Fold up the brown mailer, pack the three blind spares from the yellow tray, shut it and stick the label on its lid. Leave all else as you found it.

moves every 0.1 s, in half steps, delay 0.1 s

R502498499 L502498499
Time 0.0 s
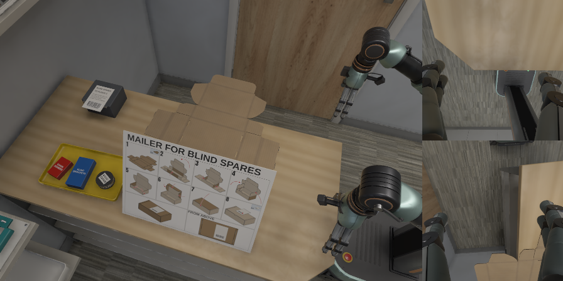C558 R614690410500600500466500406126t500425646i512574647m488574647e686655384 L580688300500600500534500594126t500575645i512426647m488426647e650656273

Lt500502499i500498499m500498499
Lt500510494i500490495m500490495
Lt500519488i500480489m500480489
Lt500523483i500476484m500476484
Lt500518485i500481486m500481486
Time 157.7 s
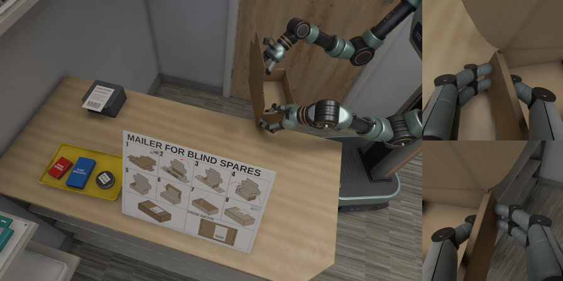C558 R539709458435561455463527589005t500487644i512510645m488510644e647703492 L543709402430563535522473594006t500514644i512491644m488491644e655702389

B552451542
B554448544
B553449543
B555447544
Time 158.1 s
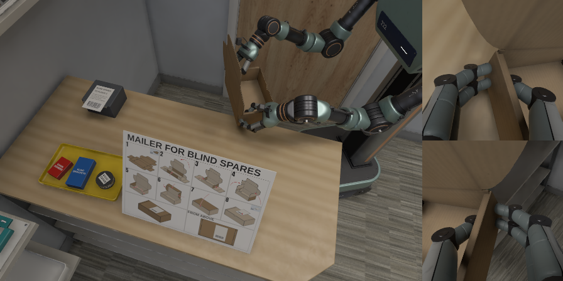C558 R517709457440561448454527584005t500487644i512510645m488510644e625703501 L527709401427563527512473595006t500514644i512491644m488491644e642702398

B553449542
B552450542
B551451541
B551451540
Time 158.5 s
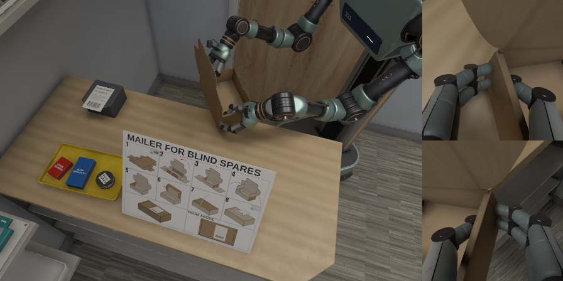C558 R489709452449561440442527577005t500487644i512510645m488510644e585703511 L507709398424563516498473596006t500514644i512491644m488491644e619702413

B548454538
B544458536
B542459535
B539461532
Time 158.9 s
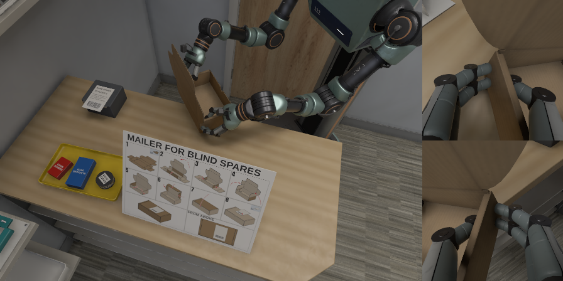C558 R467709444456561434434527570005t500487644i512510645m488510644e557703514 L491709393422563508488473595006t500514644i512491644m488491644e602702420

B536464529
B531469525
B527474522
Lm500507498 B523477519
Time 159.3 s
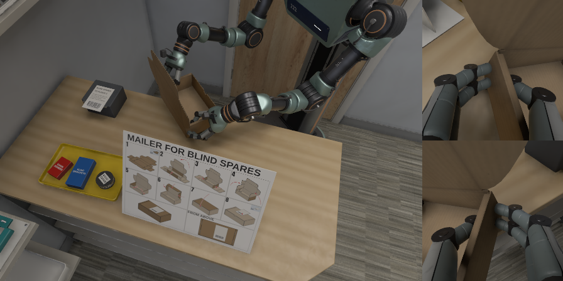C558 R453710439461561431429527565005t500487644i512510645m488510644e541703515 L481709389422563502481473594006t500514644i512491644m488491644e591702424

B518482515
B514486511
B509490508
B504495504
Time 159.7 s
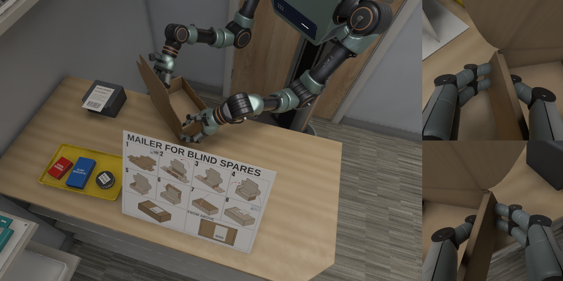C558 R445709434464561430426527561005t500487644i512510645m488510644e529703514 L475709386422563498476473593006t500514644i512491644m488491644e583702426

hold
hold
hold
hold
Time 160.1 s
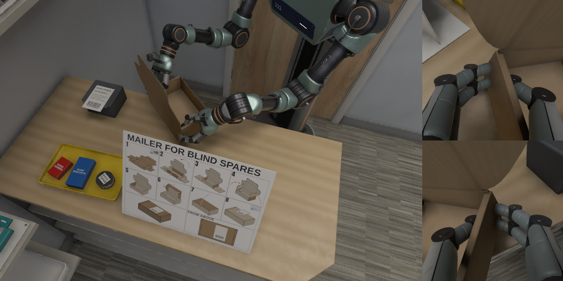C558 R444709433464561429425527561005t500487644i512510645m488510644e528703514 L475709385422563498475472593006t500514644i512491644m488491644e582702426

hold
Ri500492498m500490496
hold
Lt500478488i500508498
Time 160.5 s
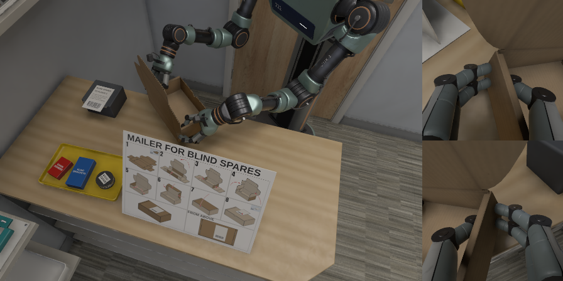C558 R444709433464561429425527561006t500487644i512510645m488510644e528703514 L474709385422563498475472593006t500514644i512491644m488491644e582702426

hold
hold
R502498501500500500500 L502498501500500500500 B501499502
B504493511
B510484527
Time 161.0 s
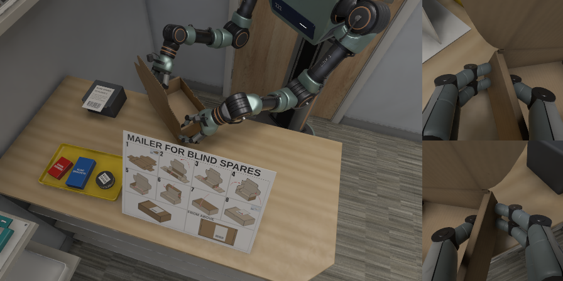C558 R444709432464561430425526561005t500487644i512510645m488510644e528703514 L475709385422563497474473593006t500514644i512491645m488491644e582702426

Rt500520488i500493498m500491497 B517474543
Rt500522486i500492497m500490496 B523466557
B526461565
B528458571
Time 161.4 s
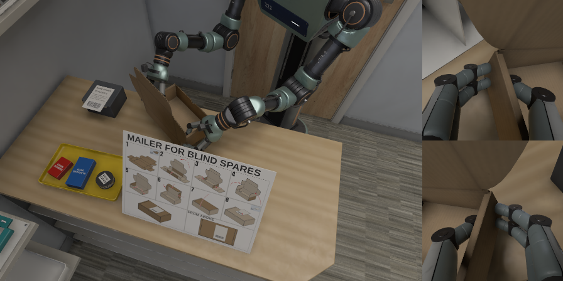C558 R442709417474561426418526550005t500487644i512510645m488510644e516703510 L478709374423563486462473588006t500514644i512491645m488491644e580702429

Rt500522487i500492498 B527459569
B526462565
B521469553
B515477539
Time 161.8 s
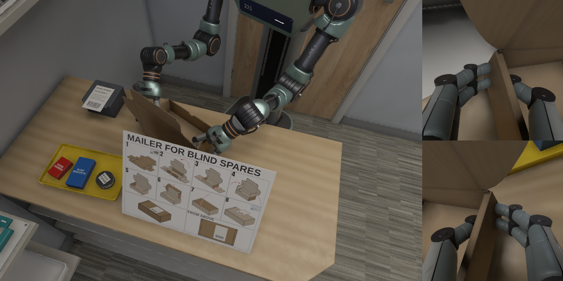C558 R441710394490561422409527532006t500487644i512510645m488510644e492703498 L486709359428563470444473578006t500514644i512491645m488491644e574702435

B508487523
B503494511
B500490514
B499479529
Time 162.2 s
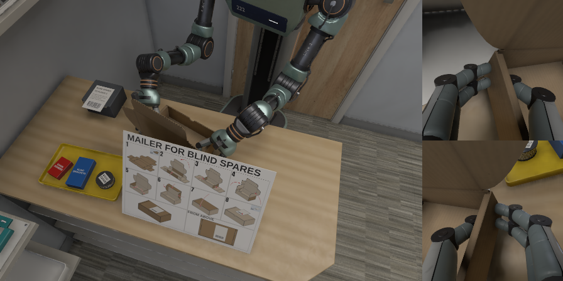C558 R443709388494561421408526528006t500487644i512510645m488510644e489703495 L490709356430563467440473576006t500514644i512491645m488491644e573702436

B500467546
B501458558
B501451567
B501450569
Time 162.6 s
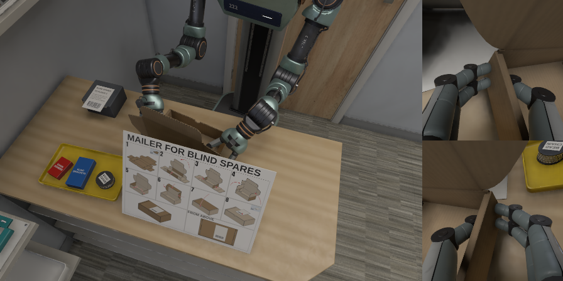C558 R450709380507561421404526512006t500487644i512510645m488510644e477703493 L501709356436563456429473565006t500514644i512491645m488491644e570702448

B501452569
B501458561
B501466549
B500477532
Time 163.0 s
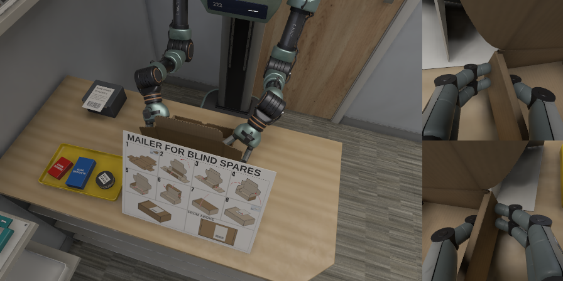C558 R459709372520561424404526496006t500487644i512510645m488510644e468703488 L513709357444563446419473552006t500514644i512491645m488491644e566702458

B500489516
hold
hold
hold
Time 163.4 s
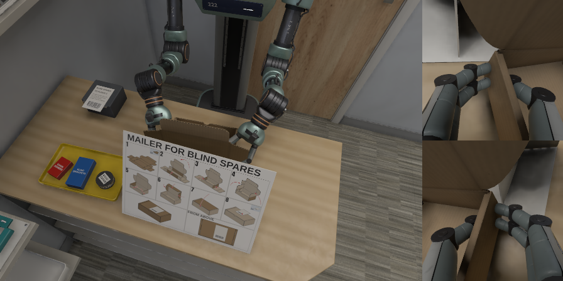C558 R462709370523561425404526492006t500487644i512510645m488510644e464703486 L517709357447563443417473548006t500514644i512491645m488491644e564702462

hold
hold
R504508522500500500500 L504508522500500500500
R509520539 L510520541
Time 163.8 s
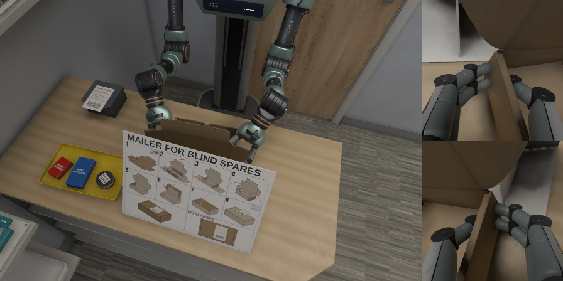C558 R462710371523562425404526492005t500487644i512510645m488510644e465704487 L517710358447563443417473548006t500514644i512491645m488491644e564703464

R510526543 L510524545
R508522533t500521488i500494499m500491498 L508520533
R504522520t500523486i500492498m500490497 L503520518t500478487i500509497
R501518508t500522487 L501518508
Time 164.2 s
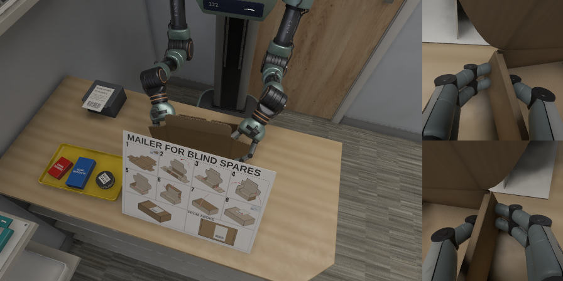C558 R463715378523562424404526492006t500487644i512511645m488510645e468706494 L518714365447563443416473548006t500514644i512491645m488491644e565706470

R501510504t500516491i500496500m500494498 L501512504t500479487i500508497m500507498
Rt500511494i500498500m500496499 Lt500484491i500506498m500505499
Rt500504498i500499500m500499500 Lt500495498i500502500m500502500
Rt500499500i500501500m500501500 Lt500501500i500499500m500499500
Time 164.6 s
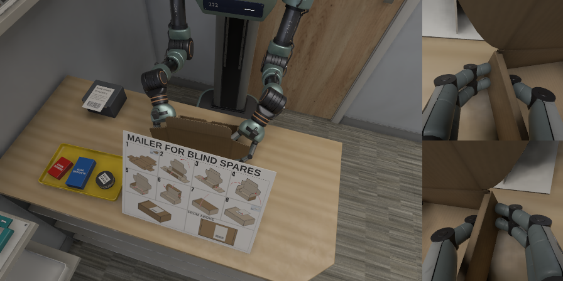C558 R463717378523562425404526492006t500487644i512511645m488510645e468707495 L518717365447563443416473548006t500514644i512490645m488491644e565706472

Rt500499500i500502500m500502500 Lt500502500i500498500m500498500
Rt500498500i500504500m500503500 Lt500503500i500496500m500496500
Rt500498499m500504500
Rt500498499i500503500
